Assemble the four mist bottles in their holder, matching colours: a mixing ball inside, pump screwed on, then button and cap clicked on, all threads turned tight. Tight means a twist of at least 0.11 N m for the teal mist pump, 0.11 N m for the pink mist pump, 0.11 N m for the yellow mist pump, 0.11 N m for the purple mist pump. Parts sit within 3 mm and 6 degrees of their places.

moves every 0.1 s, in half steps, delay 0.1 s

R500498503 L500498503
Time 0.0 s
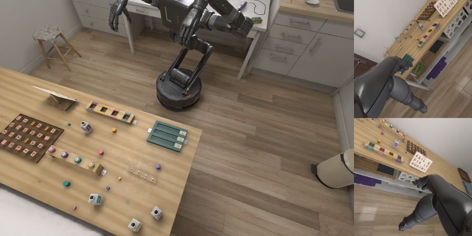C557 R425647511500600500436500423096t515488623i521606624m504606625r487607622l472604602e401624594 L519641474500600500564500577096t515512623i521394624m504394625r487393622l472396602e599637497

L514498515
L534498531
L548496543
L548496543
L534496531
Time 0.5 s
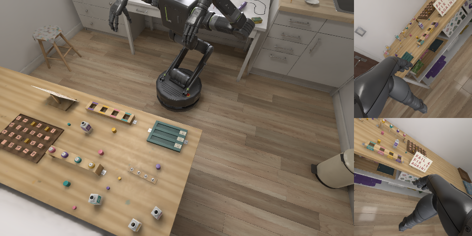C557 R425647511500600500436500423096t515488623i521606624m504606625r487607622l472604602e401624594 L526641479500600500564500577096t515512623i521394624m504394625r487393622l472396602e602641498

L516498515
hold
hold
hold
hold
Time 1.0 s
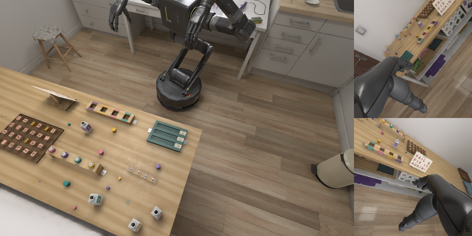C557 R425647511500600500436500423096t515488623i521606624m504606625r487607622l472604602e401624594 L529641482500600500564500577096t515512623i521394624m504394625r487393622l472396602e605643500

hold
L500496506
L498494507
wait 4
R503498503499500499500
R507500502497498497500
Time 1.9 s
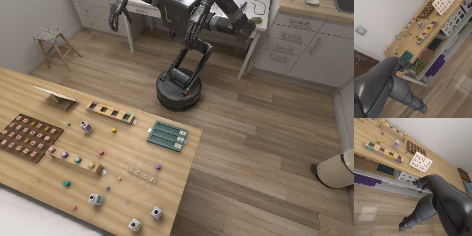C557 R425647511500600500436500423096t515488623i521606624m504606625r487607622l472604602e401624594 L529641482500600500564500577096t515512623i521394624m504394625r487393622l472396602e604642499

R511502500497496494500e498498504
R517504501498494491500e498494510
R523506501496492487500e500492508
R530508500495490483500e497496511
R535508500494490481500e495496513
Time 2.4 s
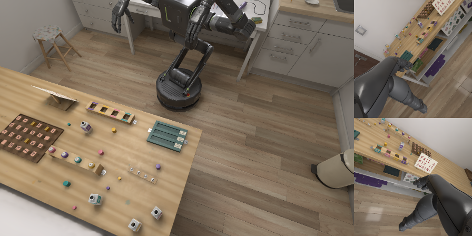C557 R429648510506600498439502421096t515488623i521606624m504606625r487607622l472604602e401624596 L529641482500600500564500577096t515512623i521394624m504394625r487393622l472396602e604643499

R541506500492488477500e497492514
R548506502493488474500e495492518
R552506503493488469500e497492517
R558504506493490463500e495494518
R561500507492492459500e495492521
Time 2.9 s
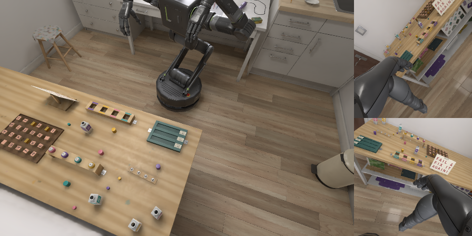C557 R442651510530595494450510414096t515488623i521606624m504606625r487607622l472604602e400622599 L529641482500600500564500577096t515512623i521394624m504394625r487393622l472396602e605642499

R563494510492492456500e496488525
R566488512491494452500e495490527
R565482514491498446500e495490530
R560472512492502442500e493492531
R553464511494506437500e493492534
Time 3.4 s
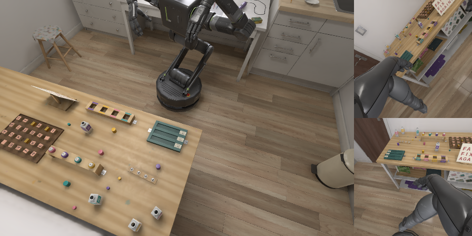C557 R458648511562578490460521411096t515488623i521606624m504606625r487607622l472604602e399620606 L529641482500600500564500577096t515512623i521394624m504394625r487393622l472396602e604642499

R545456510493510433500e495492532
R532448505493516430500e494492535
R517436501492522426500e494494535
R497430494492526423500e493498534
R479422486490530419500e493502528
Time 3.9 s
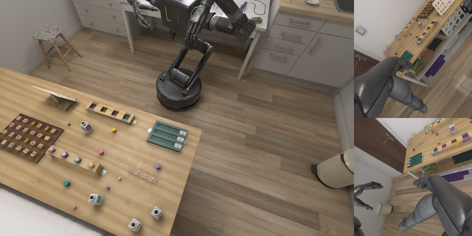C557 R470633511594524476468538414096t515488623i521606624m504606625r487607622l472604602e397617614 L529641482500600500564500577096t515512623i521394624m504394625r487393622l472396602e604642499

R460416477489534417500
R440410471486538415500
R419410469485542413500
R398418469484544412500e486526497
R378434474485546413500e485532492
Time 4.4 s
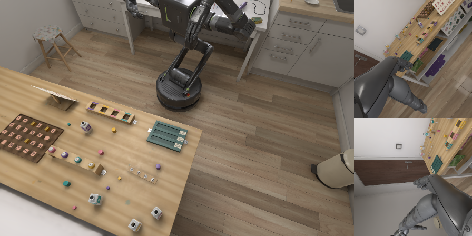C557 R455610503574455449474551418096t515488623i521606624m504606625r487607622l472604602e395620619 L529641482500600500564500577096t515512623i521394624m504394625r487393622l472396602e604643499

R358454482488550410500e482538492
R346478493491552410500e483536494
R337504504494554405500e486534491
R334532518496550389500
R349556528497540370500
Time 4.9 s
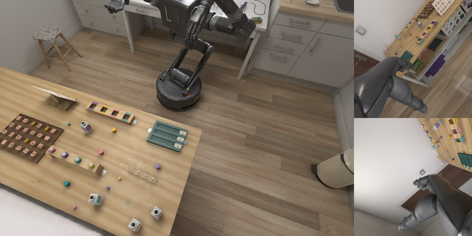C557 R415602500495422438484562423096t515488623i521606624m504606625r487607622l472604602e391628617 L529641482500600500564500577096t515512623i521394624m504394625r487393622l472396602e605642499

R386564532491526361500e492524500
R429560530485514366500e497508503
R466552526481510376500e497504506
R489548524481508382500e498502504 L501496504
R503550521482508386500e498502504
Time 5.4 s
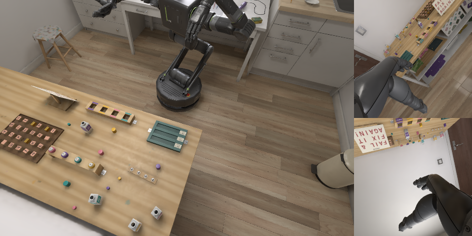C557 R391618506421465450531547418096t515488623i521606624m504606625r487607622l472604602e389634617 L529640482500600500564500577096t515512623i521394624m504394625r487393622l472396602e604643499

R512544522482510392500e498504504
R522542523483514393500e497506506
R529538522486516396500e498504504
R536526524488516402500e498502507
R542524524491518408500e497506506
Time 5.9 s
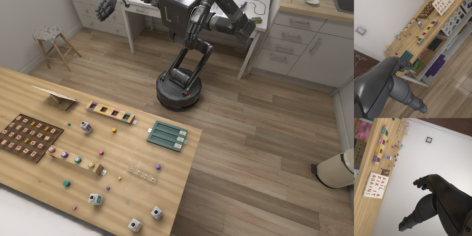C557 R396633512421546459542490410096t515488623i521606624m504606625r487607622l472604602e389635619 L529641482500600500564500577096t515512623i521394624m504394625r487393622l472396602e605643499

R546516526494518411500e498504504
R546514526496520416500e498504504
R541508527499520419500e497506508
R534508531504522422500e498502510
R516510537510526425500
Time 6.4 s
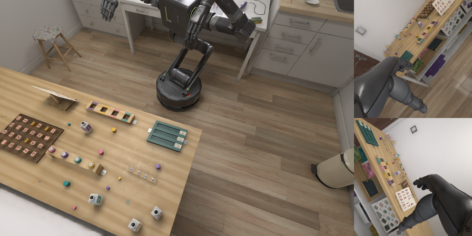C557 R408639518466588466509467406096t515488623i521606624m504606625r487607622l472604602e388636620 L529640482500600500564500577096t515512623i521394624m504394625r487393622l472396602e604643499

R481518547515530434500
R434532558520528451500
R400542565524522473500e492520553 Le501500501
R390546566525516488500e494518552
R400542563523510498500e498514545
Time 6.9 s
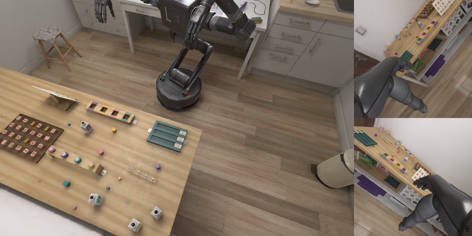C557 R397647531501599484476485404096t515488623i521606624m504606625r487607622l472604602e386640628 L529641482500600500564500577096t515512623i521394624m504394625r487393622l472396602e605643500

R419538556518506502500e499512537
R436532546515504502500e497510530
R450526538513502502500e499508523
R462520530510502502500e499506517
R475510523
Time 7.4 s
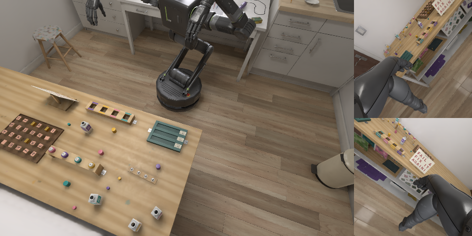C557 R380656544500600498471498404096t515488623i521606624m504606625r487607622l472604602e386643637 L529640483500600500564500577096t515512623i521394624m504394625r487393622l472396602e605642500

R488504514503500500500
R497500506
hold
hold
hold
hold
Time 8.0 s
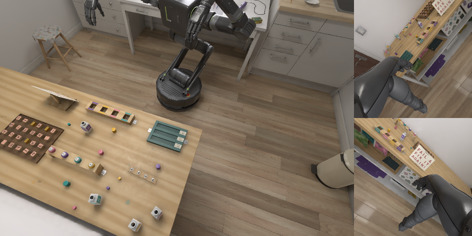C557 R377657546500600500471500404096t515488623i521606624m504606625r487607622l472604602e386644639 L529640483500600500564500577096t515512623i521394624m504394625r487393622l472396602e605642500

hold
hold
R503496503
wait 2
R500498503
hold
B501500501
B505501504
B511501509
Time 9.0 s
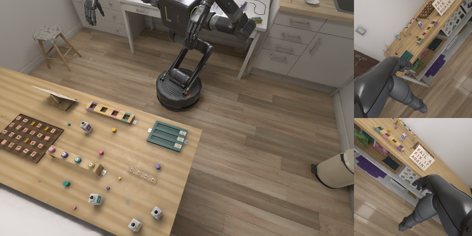C557 R377657546500600500471500404096t515488623i521606624m504606625r487607622l472604602e386644639 L529640483500600500564500577096t515512623i521394624m504394625r487393622l472396602e605642500

B519502514
B527504520
B535505526
L499502493500500500500 B540506530
B545507534
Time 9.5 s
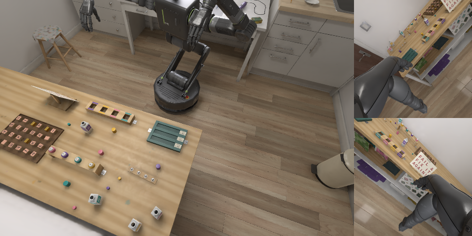C557 R375657525500600500478500402096t515488623i521606624m504606625r487607622l472604602e378644621 L531640472500600500558500581096t515512623i521394624m504394625r487393622l472396602e605642496

B551508539
B556508543
B560509546
B563510548
B565511550
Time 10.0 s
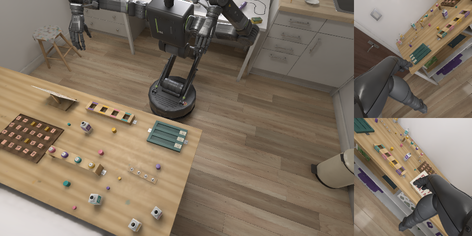C557 R375657483500600500492500400096t515488623i521606624m504606625r487607622l472604602e363644576 L536640453500600500547500588096t515512623i521394624m504394625r487393622l472396602e607642485

B566511551
B567511552
B567511551
B566511550
B565511550
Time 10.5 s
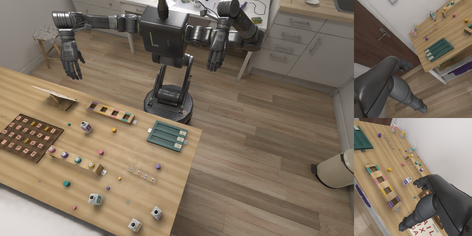C557 R385657421500600500513500401096t515488623i521606624m504606625r487607622l472604602e355644516 L549640424500600500527500596096t515512623i521394624m504394625r487393622l472396602e611642473

B562510548
B559509545
B554508541
L500496506 B549507538
B544507533
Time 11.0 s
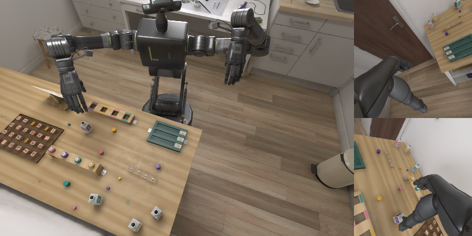C557 R401657377500600501528500404096t515488623i521606624m504606625r487607622l472604602e358643460 L563641405500600500512500599096t515512623i521394624m504394625r487393622l472396602e617642462

B539506529
B531504524
B524503519
B518502514
B510501508
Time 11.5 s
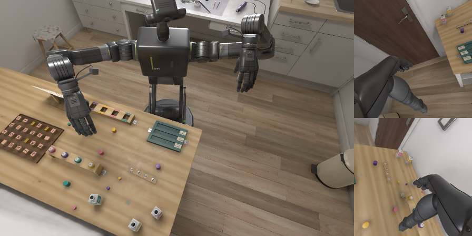C557 R416657349500600501537501407096t515488623i521606624m504606625r487607622l472604602e363643428 L574641394500600500502500600096t515512623i521394624m504394625r487393622l472396602e622642456

hold
hold
hold
hold
hold
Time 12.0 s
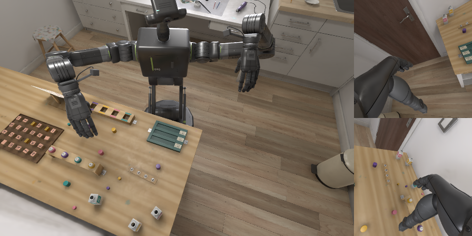C557 R417657347500600500539500408096t515488623i521606624m504606625r487607622l472604602e364643424 L575640394500600500500500600096t515512623i521394624m504394625r487393622l472396602e622642455

hold
hold
hold
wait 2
Ri501500500m501500500r500484501l500495502
Ri502500500r500456492l502471507
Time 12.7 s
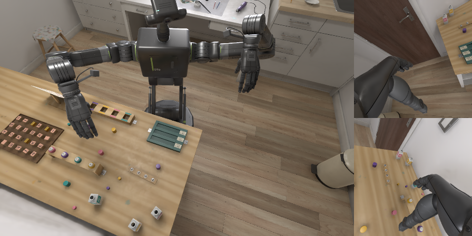C557 R417657346500600500539500408096t515488623i521606624m504606625r487606622l472604602e365644423 L575640394500600500500500600096t515512623i521394624m504394625r487393622l472396602e622642455

Ri502500500m502500500r502438465l506442491
Rr503453448l507442463
Rr502479458l505468455
Rl501493470
Rl500501487
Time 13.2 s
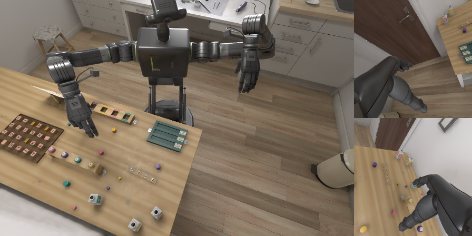C557 R417657346500600500539500408096t515488623i523606624m506606625r490539571l479538568e365644423 L575640394500600500500500600096t515512623i521394624m504394625r487393622l472396602e622642455

R500498500t500501500i500495501m500498500r500501496
R498496486499504501500t500507501i500490501m500493500
R497494465497508500500t500511501i501486501m500488500
R497512432494514500500t500514501i501488500m500488500
R498538404492520500500t500512500i500489500m500488500
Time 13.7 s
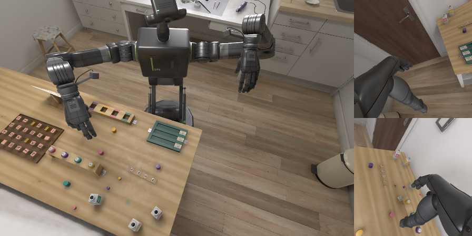C557 R417656341500600499535499406083t515497624i524593626m506597625r490540566l479539560e366643421 L575640394500600500500500600096t515512623i521394624m504394625r487393622l472396602e622642455

R497562388492526500500t500511500i500496500m500488500
R496568384489526500500t500506500i500496500m500495500e543516446
R496570384489526500500t500502500i500501500e547518448
R496570384489526500500t500505500i500497500m500499500r500500499l500501499e556520446
R497572385489526500500t500501500i500499500m500499500
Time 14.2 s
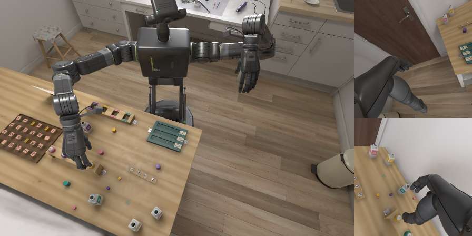C557 R416670316500600493517493402062t515509624i524585626m506586625r490540566l479539560e376646409 L575640393500600500500500600096t515512623i521394624m504394625r487393622l472396602e622642455

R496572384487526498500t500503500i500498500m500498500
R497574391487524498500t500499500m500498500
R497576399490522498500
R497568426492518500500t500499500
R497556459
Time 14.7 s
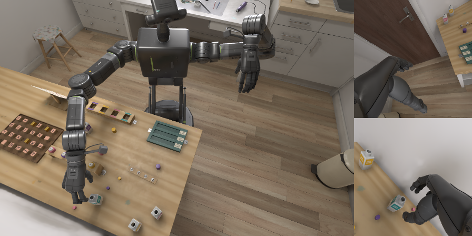C557 R416691285499599485495485401058t515510624i524583626m506583625r490540566l478540559e396654394 L575640393500600500500500600096t515512623i521394624m504394625r487393622l472396602e622642455

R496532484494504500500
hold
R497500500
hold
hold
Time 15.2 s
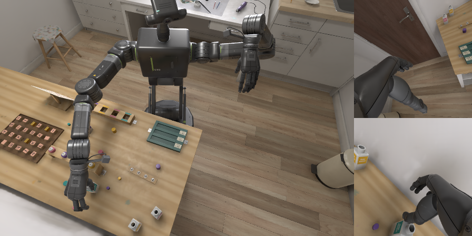C557 R415697282498598482492482402058t515510624i524583626m506583625r490540566l478540559e402658391 L575640394500600500500500600096t515512623i521394624m504394625r487393622l472396602e622642455

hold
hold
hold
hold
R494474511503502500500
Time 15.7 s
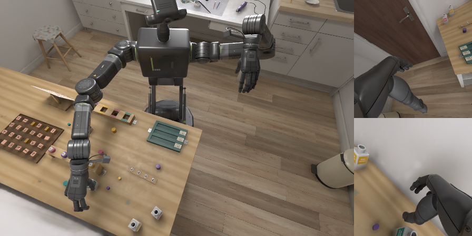C557 R416697281498598482492482402058t515510624i524583626m506583625r490540566l478540559e402659391 L575640394500600500500500600096t515512623i521394624m504394625r487393622l472396602e622642455

R485456525507502499500
R470464555517504498500e452472522
R456498579524504497500e434482531
R457520575524504497500
R471526551517502498500
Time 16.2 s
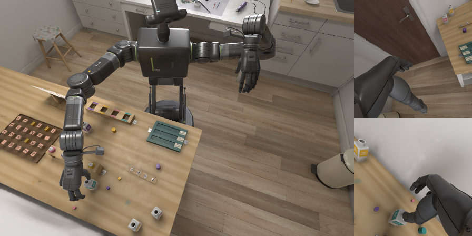C557 R410693293499600494489494401058t515510624i524583626m506583625r490540566l478540559e394654395 L575640394500600500501500600096t515512623i521394624m504394625r487393622l472396602e622642455

R488522525
hold
hold
hold
hold
hold
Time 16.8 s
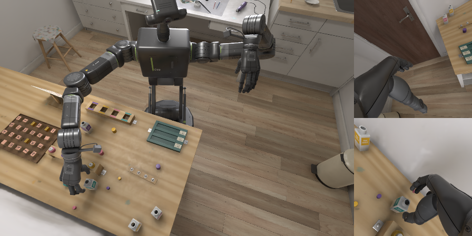C557 R407697298500600500489500401058t515510624i524583626m506583625r490540566l478540559e389655398 L575641393500600500500500600096t515512623i521394624m504394625r487393622l472396602e622642455

R499514501t500503500i500497500m500497500
R497530503t500505500i500495500m500495500
R497538503m500495500
R499534501t500504500i500495500m500495500
R499528501t500504500i500495500m500495500
